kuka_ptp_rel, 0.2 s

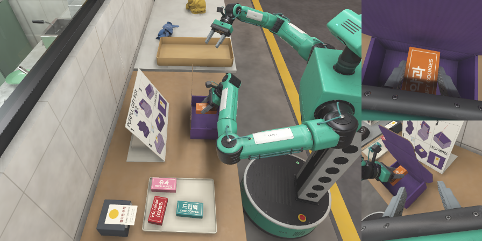R joints 84 62 -62 103 -68 62 -22, 627 -239 1125, 38 72 -58, 88 -47 -1, 60. L joints 78 21 -83 109 -137 100 93, 610 32 902, 58 13 -80, 21 -98 -1, 57. Torso joints 555. Base. Camera 480 960 1801, 18 -66 -73, -97 -25 -1

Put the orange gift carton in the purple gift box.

R: PTP_REL {A1 -0.01, A2 -0.04, A3 -0.06, A4 0.12, A5 -0.14, A6 -0.08, A7 0.12}
L: PTP_REL {A1 1.77, A2 -4.31, A3 -2.08, A4 -4.37, A5 1.05, A6 -1.25, A7 1.43}
L: GRIP(47.3)
SET_torso({t1 0.9})
